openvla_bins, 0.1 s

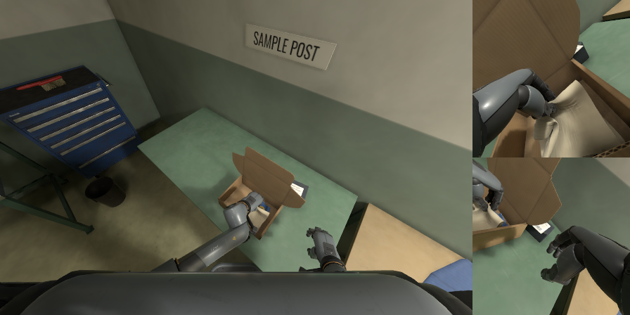R 286 328 605, 4 48 88, 30 -84 44, 36, tips 17 20 124, 26 73 125, 6 73 125, -15 73 121. L 100 237 779, 14 47 87, -64 72 -28, 0, tips 12 -37 124, 24 -51 125, 6 -54 126, -13 -48 121. Base. Head 0 52. Camera 835, 0 -61 -79

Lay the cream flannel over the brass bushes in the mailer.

128 128 128 128 128 128 98 128 128 128 128 128 128 128 128 128 128 128 128 131 127 132 129 128 128 0 128 128 128 128 128 128 128 128 128 128 128 128 128 128 128 128 128
